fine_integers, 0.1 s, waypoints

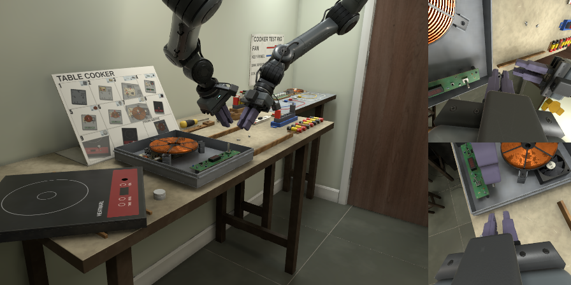R 344 72 899, 1 64 -77, 100 -2 0, 16. L 347 154 925, -1 -57 -82, -2 -82 57, 7. Base. Camera -396 927 1195, 68 -66 -30, -69 -72 2
34418,7248,89930,-18410,-18016,-6663,1563,34654,15424,92513,25316,-256,-107,749,0,0,0

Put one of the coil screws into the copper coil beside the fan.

34478,7385,89993,-18414,-18011,-6650,1563,34749,15685,92554,25336,-281,-90,0,1,15,2
